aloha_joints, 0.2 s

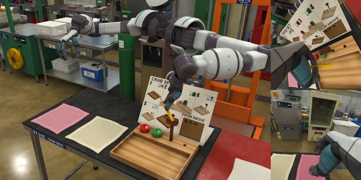R joints 87 65 -50 123 -110 66 -120, 669 -202 1198, 7 42 -91, 100 3 9, 58, tips 21 19 153, 30 97 155, 5 98 155. L joints 121 95 -98 119 111 -79 -126, 505 474 1066, 56 -4 -83, 65 64 41, 0, tips 24 -43 133, 27 -71 135, 9 -55 82. Torso joints 492. Base. Camera 1249 1217 1695, -54 -71 -45, -80 61 -1
[2.112, 1.657, -1.713, 2.084, 1.942, -1.371, -2.195, 0.00, 0.024, -0.043, 0.133, 0.027, -0.071, 0.135, 0.009, -0.055, 0.082, 1.525, 1.140, -0.881, 2.146, -1.915, 1.160, -2.086, 0.49, 0.021, 0.019, 0.153, 0.030, 0.097, 0.155, 0.005, 0.098, 0.155, 0.492, 0.000, 0.000, 0.000]

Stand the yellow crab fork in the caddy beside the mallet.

[2.201, 1.747, -1.804, 1.986, 2.016, -1.325, -2.302, 0.00, 0.025, -0.046, 0.132, 0.027, -0.067, 0.134, 0.009, -0.055, 0.082, 1.527, 1.139, -0.883, 2.145, -1.915, 1.161, -2.086, 0.49, 0.021, 0.019, 0.154, 0.030, 0.097, 0.155, 0.005, 0.098, 0.155, 0.492, 0.000, 0.000, 0.000]
